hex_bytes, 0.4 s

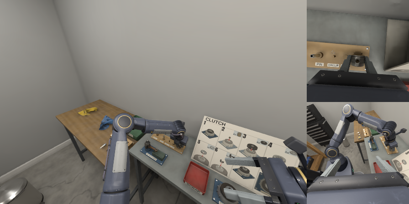R 224 328 167, -73 54 41, 58 17 80, 110. L 189 616 522, 20 94 28, 82 0 -57, 40. Base. Camera 1554, 0 46 89, 100 0 0

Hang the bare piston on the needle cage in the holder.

80080080080080080000082D7FF74A7E37F784FFEF800800800
